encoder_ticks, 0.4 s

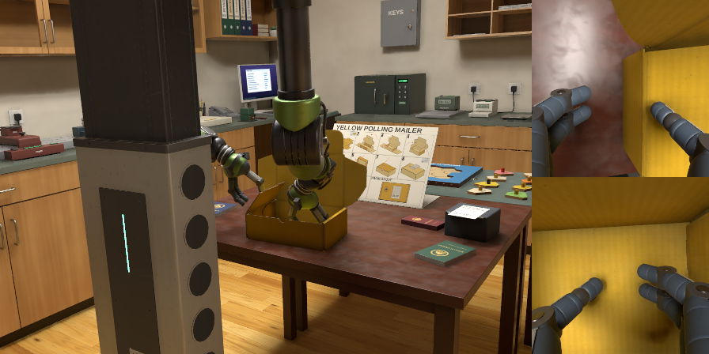R joints -21 -1 78 40 -54 81, 483 -28 23, 35 -1 -94, 7 -100 4, 36, tips 0 -27 145, 12 26 146, -12 27 147. L joints 14 -6 91 59 -87 65, 476 173 101, 31 -27 -91, -5 -96 27, 62, tips 0 41 145, 12 -38 147, -12 -38 147. Torso joints 764. Base. Camera -773 -715 501, 81 54 -21, 55 -84 -4
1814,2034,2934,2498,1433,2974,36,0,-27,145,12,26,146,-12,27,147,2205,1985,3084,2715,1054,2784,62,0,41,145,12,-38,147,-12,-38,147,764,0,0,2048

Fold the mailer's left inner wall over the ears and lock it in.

1817,2034,2923,2517,1439,2959,21,0,-28,146,12,26,147,-12,17,146,2224,2014,2992,2794,1040,2697,70,0,47,145,12,-39,147,-12,-38,147,763,0,0,2048
